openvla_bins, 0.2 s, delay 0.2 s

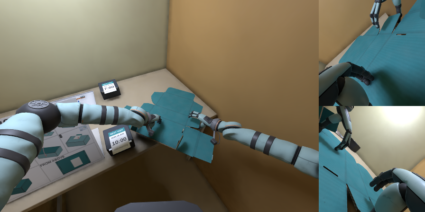R 196 89 694, -35 30 89, -56 -83 6, 65, tips 12 0 105, 18 77 105, 3 77 105. L -24 114 677, 1 68 73, -60 59 -54, 63, tips 12 -2 104, 18 -77 106, 4 -77 105. Base. Head -2 40. Camera 1383, 0 -69 -72

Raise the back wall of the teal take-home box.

121 109 125 119 133 123 193 128 128 128 128 128 128 128 128 128 128 128 128 128 128 128 193 128 128 128 128 128 128 128 128 128 128 128 128 128 128
